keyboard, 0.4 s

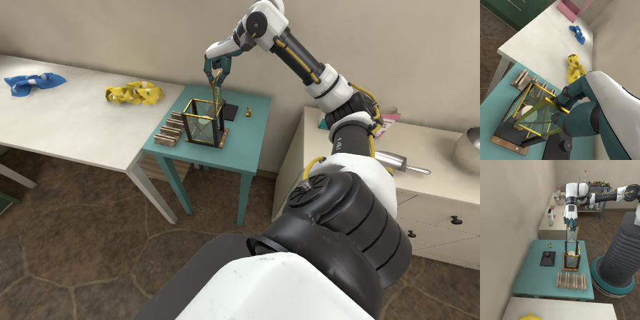R -58 315 529, -11 99 3, -96 -11 24, 0, tips 15 42 124, 24 54 125, 6 55 125, -10 43 56, -22 42 51. Base. Head -47 51. Camera 581, 3 81 59, 100 -4 0

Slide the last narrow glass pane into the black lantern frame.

> f13 s1
